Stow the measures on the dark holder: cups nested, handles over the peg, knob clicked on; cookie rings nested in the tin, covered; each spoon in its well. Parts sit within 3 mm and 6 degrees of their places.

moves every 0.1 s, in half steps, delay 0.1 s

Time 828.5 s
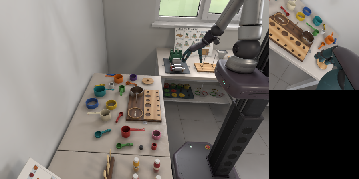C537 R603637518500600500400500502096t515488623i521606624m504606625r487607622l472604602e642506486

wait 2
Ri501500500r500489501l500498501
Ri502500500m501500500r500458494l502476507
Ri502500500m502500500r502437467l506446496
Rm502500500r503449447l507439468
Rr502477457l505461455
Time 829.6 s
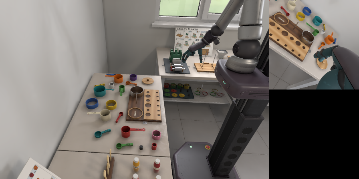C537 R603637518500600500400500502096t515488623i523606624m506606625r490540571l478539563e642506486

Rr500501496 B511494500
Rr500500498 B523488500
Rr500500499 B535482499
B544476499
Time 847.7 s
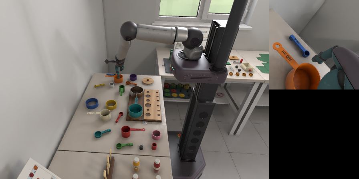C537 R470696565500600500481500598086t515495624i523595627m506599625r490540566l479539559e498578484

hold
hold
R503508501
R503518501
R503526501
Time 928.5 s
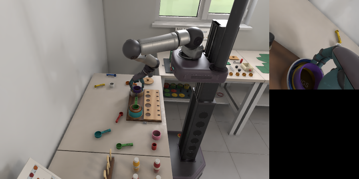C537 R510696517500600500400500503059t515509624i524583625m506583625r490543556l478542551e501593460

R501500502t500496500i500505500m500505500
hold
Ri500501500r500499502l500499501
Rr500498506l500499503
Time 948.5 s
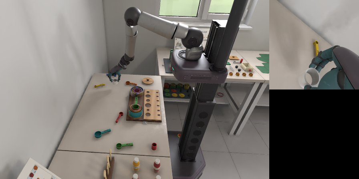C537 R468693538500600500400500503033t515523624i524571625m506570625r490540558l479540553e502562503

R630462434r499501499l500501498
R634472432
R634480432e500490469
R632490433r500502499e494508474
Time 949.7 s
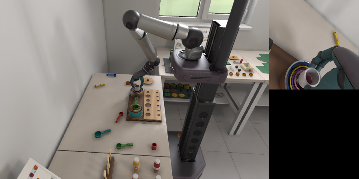C537 R510692517500600500400500503033t515523624i524571626m507570625r490543556l478542551e500566494

hold
hold
R500502500
R501506502
R501512502
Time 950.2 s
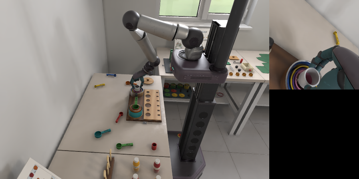C537 R510692517500600500400500503033t515523624i524571626m507570625r490543556l478542551e500566494

R501520502
R500524500
R500524500
R503520501
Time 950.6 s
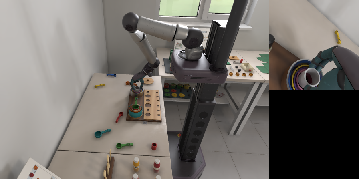C537 R510695517500600500400500503033t515523624i524571626m507570625r490543556l478542551e499569495

R503516501t501510498i499495499m500496499
Rt500503500i500498500m500499500
Rt500499500i500501500m500501500
Rt500497500i500503500m500503500
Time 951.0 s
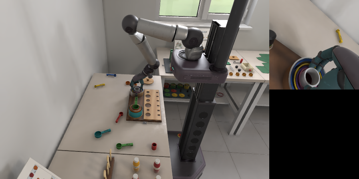C537 R510698517500600500400500503034t515522625i524572626m507571625r490543556l478542551e499572495

Rt500496500i500505500m500505500
hold
Rt500497500r500499502l500499501
Rr500498506l501498505
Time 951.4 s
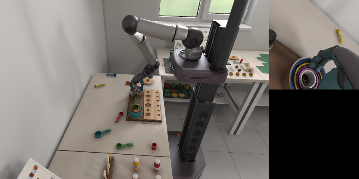C537 R510698517500600500400500503042t515519625i524576626m507576625r490543556l478542551e499572495

Rr500499504l500499504
Rr500497504l501498504
Rr500498504l500499504
Rl501499504
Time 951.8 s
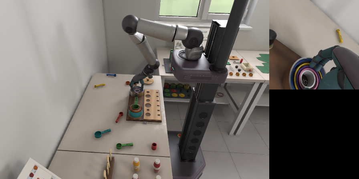C537 R510698517500600500400500503044t515517624i524577626m507576625r490540561l478539556e499572495

hold
Rr500500502
hold
R500496500t500498500i499502500m500502500r500501501
R499480498r500501501
R499458494t500501500i500499500m500499500
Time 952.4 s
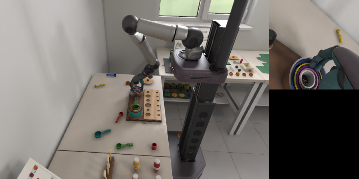C537 R510698517500600500400500503045t515517624i524577626m507577625r490540565l479539559e499572495

R492430479500498500500t501506499i500496499m500496499r500500499
R482410458500494500500t500504500i500495500m500496500r499500500e526394445
R469406428500490500500t500504500i500498500m500498500r500500499
R460416400500488500500t500499500m499500500r500500501
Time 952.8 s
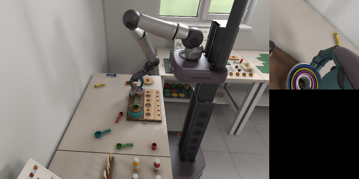C537 R509690515500600500400500502040t515520624i524574625m507574625r490540565l479539559e501563492

R453440376500484500500t500505499i500498499m500497499r501500500
R450464362500482500500t500499500i500499500m500499500r500500501
R454482351500482500500t500499500e545454382
R461494348500480500500e543470383
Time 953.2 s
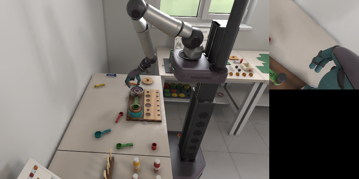C537 R502679498500600500400500495035t515522624i524573625m506572625r490540566l479539559e507547477

R473500341500480500500e544480385
R484504341500480500500e546486390
R500506342500480500500e551494390
R515510344500480500500e555498390
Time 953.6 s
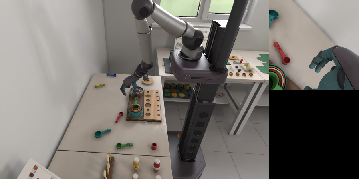C537 R496679474500600501401500484038t515520624i524573625m506573625r490540566l479539559e514543459

R529510345498480501500e561502392
R543512347498480501500
R557516352498482501500
R567518356500482500500
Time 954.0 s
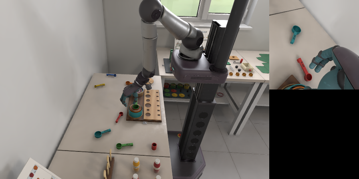C537 R499680450500600500403500474038t515520624i524573625m506573625r490540566l479539559e523543443

R577522362500482500500
R583524366500482500500
R590528371500484500500
R594532374500484500500
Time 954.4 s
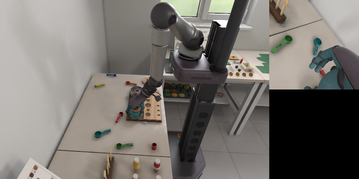C537 R509683429500600500406500465038t515520624i524573625m506573625r490540566l479539559e534545428

R596540377500484500500
R595546384500486500500
R588554397500488500500e586552431
R576558414499490498500e574558442
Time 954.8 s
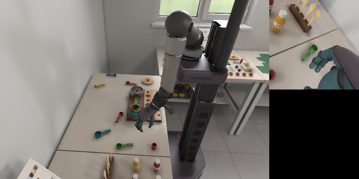C537 R523689409500600501409500458038t515520624i524573625m506573625r490540566l479539559e548550416

R557556439500492500500e550558456
R537550462498494501500e532552469
R520534481
R509520491
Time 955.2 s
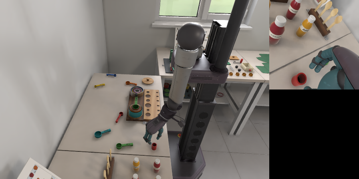C537 R533698398500600501411500453038t515520624i524573625m506573625r490540566l479539559e557558408

hold
hold
hold
hold
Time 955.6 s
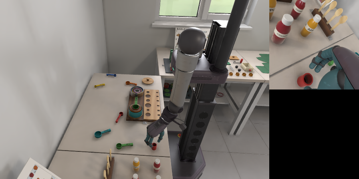C537 R534700396500600500412500453038t515520624i524573625m506573625r490540566l479539559e558561407

R502508504
R503516505499500498500
R503522505
R502524504
R501520502t500504500i500497500m500498500r500500499
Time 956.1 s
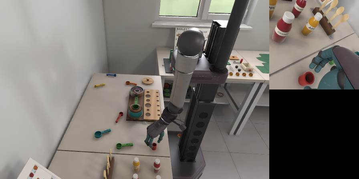C537 R534702397500600500412500453038t515520624i524573625m506573625r490540566l479539559e557563406

R501516502t500503500i500498500r500500499
Rt500504500i500498500
Rt500499500r500500501
Rt500500501
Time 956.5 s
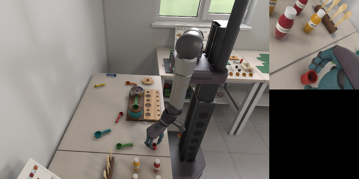C537 R534705397500600500412500453033t515523624i524571625m506571625r490540566l479539559e556566406

Rt500504500i500494500m500494500
Rt500511500i500488500m500488500
Rt500512500m500489500
Rt500504499i500499499m500500499r500500499
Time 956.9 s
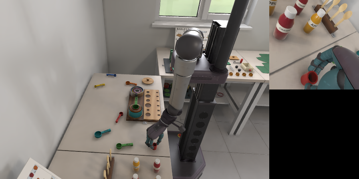C537 R534705397500600500412500453022t515527625i524564626m507564626r490540566l479539559e556566406

Rt501510497i499499498m500500498r500500497l500501498
Rt502514495i499497498m499497497l501500497
R501496502t501512496i499495498r500500497l501500497
R498480505t501511497i499492498m500493498r500500497l501500498
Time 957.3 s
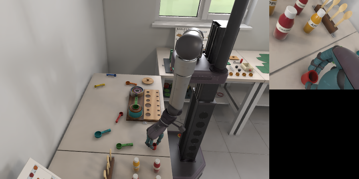C537 R534705397500600500412500453021t515530624i524566625m506566625r490540564l479539557e556566406

R494462510m500493498r500500497l500500498
R479440526500504500500r500500497l500500498
R464426544500508500500r500500497l500500498
R447420568500512500500
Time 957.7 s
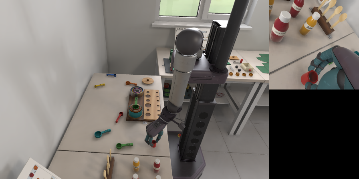C537 R533700399500600500412500453020t515529624i524564625m506565625r490540560l479539554e556562407

R431422587500516500500t501512497m500495498r500501497l500501498
R422430601500518500500
R418438609500520500500
R417446617500522500500r499501499l500501499
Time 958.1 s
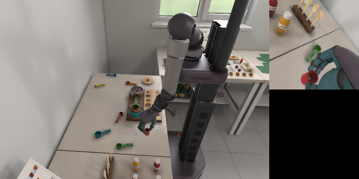C537 R522688411500600500408500461020t515529624i524564625m506565625r491541557l479540552e549551415

R419452620500522500500
R420458624500524500500
R425464628500524500500r500502499l500501499
R432468634502524499500e439474579
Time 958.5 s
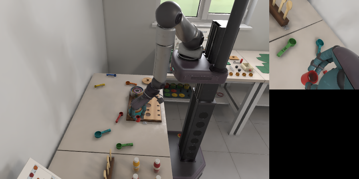C537 R510681429500600500404500472020t515529624i524564625m506565625r490541557l478541551e537543427

R438472637501526502500
R447474642501526502500
R457478644501528502500
R470480648500528500500
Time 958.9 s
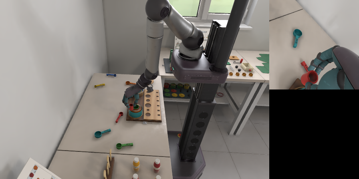C537 R500677449500600500401500485020t515529624i524564625m506565625r490543556l478542550e528540439

R483484651500528500500
R496486651500528500500
R510488651500528500500
R523490651500530500500
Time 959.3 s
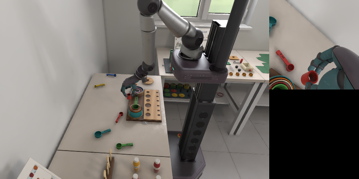C537 R497675472500600500400500499020t515529624i524564625m506565625r490543556l478542550e519538454

R534494651500530500500e462512595
R545502647500528500500
R550512643500528500500
R554532634500526500500
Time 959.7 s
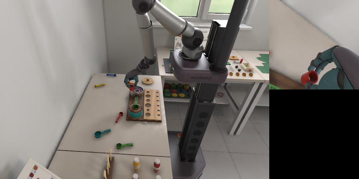C537 R501674494500600500401500514020t515529624i524564625m506565625r490543556l478542550e513539469

R553552621500524500500
R546572598500518500500
R536582574500514500500
R525578546
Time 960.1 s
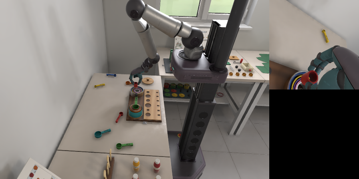C537 R508682512500600500403500526020t515529624i524564625m506565625r490543556l478542550e505550484

R515564526
R508540512e485554505
Re492528497
R503508501
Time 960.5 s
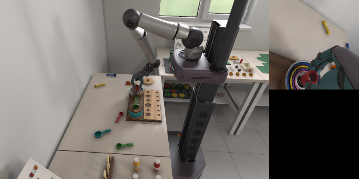C537 R510691517500600500404500529020t515529624i524564625m506565625r490543556l478542550e500563491

hold
hold
hold
R500502500
R500506500
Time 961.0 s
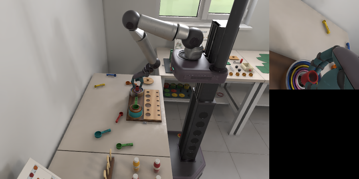C537 R511692517500600500404500529020t515529624i524564625m506565625r490543556l478542550e500565490

R500512500
R503518501
R503522501
R503524501
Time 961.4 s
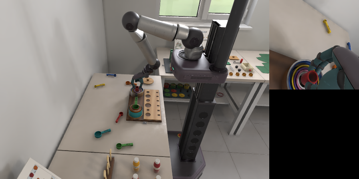C537 R510694516500600500404500529020t515529624i524564625m506565625r490543556l478542550e500567490

R503520501
R501516502t501509498i499495499m500496499
Rt500503500i500498500m500499500
Rt500499500i500501500m500501500
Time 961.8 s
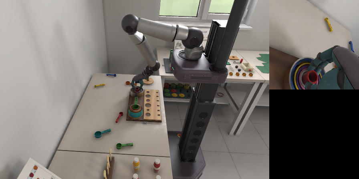C537 R510697517500600500404500529021t515529624i524564625m506565625r490543556l478542550e499570490

Rt500497500i500503500m500503500
Rt500496500i500505500m500504500
hold
Rm500502500r500499502l500499501
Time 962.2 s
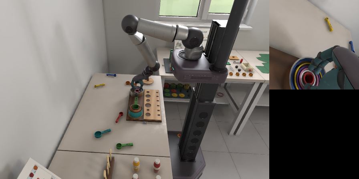C537 R510698517500600500404500529028t515525624i524568626m506568625r490543556l478542550e499571491

Rm500501500r500499504l501498505
Rt500499500m500501500r500497505l500498504
Rr500498506l500500505
Rr500500504l500499504
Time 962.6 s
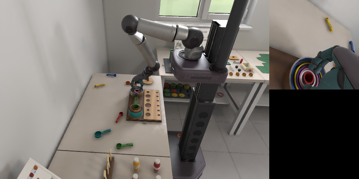C537 R510698517500600500404500529031t515524625i524570626m506570625r490541561l478540555e499571491

Rr500501504l501499504
Rr500500502
Rr500500502
Rr500499501l500500501
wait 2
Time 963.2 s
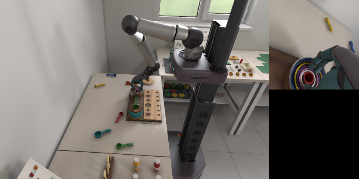C537 R510698517500600500404500529032t515524625i524570626m506570625r490540566l478539560e499571491

R503482501t500498500i499503500m500502500
R504466507
R502450528
R505448555i500499500m500499500
R508460590m500499500
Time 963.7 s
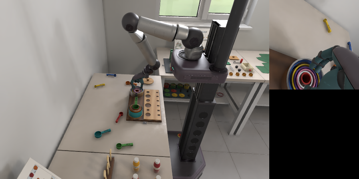C537 R510694517500600500404500528035t515522625i523573626m506572625r490540566l478539560e500567491

R516476615
R529492628t500501500e517510599
R544502630
R560510627
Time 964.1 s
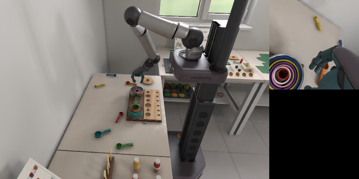C537 R512689532500600500404500529034t515522624i524571626m506571625r490540566l478539560e502563503

R572516620
R581522612
R586530603501500502500e533566604
R579536588
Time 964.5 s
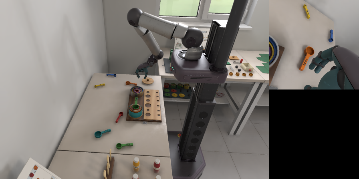C537 R521691551500600500404500528033t515523624i524571626m506571625r490540566l478539560e506569519

R569542573
R552542550
R535540530
R519528515
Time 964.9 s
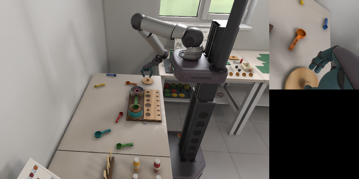C537 R532697563500600500404500528033t515523624i524571626m506571625r490540566l478539560e511579532

hold
hold
hold
hold
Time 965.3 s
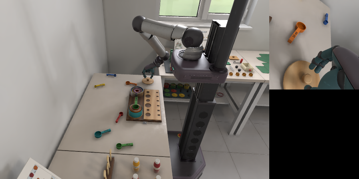C537 R534701566500600500404500528033t515523624i524571626m506571625r490540566l478539560e512582535

hold
hold
R503498496
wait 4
R502508499
R502516499
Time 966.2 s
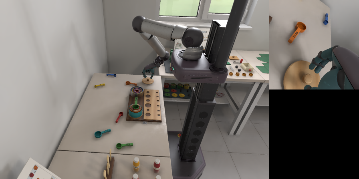C537 R534701565500600500404500529033t515523624i524571626m506571625r490540566l478539560e512582535

R502524499
R502526499t500501500i500499500
R502522499t501506499i500497499m500497499l501500499
R500516500t500503500i500497500m500497500l501500500
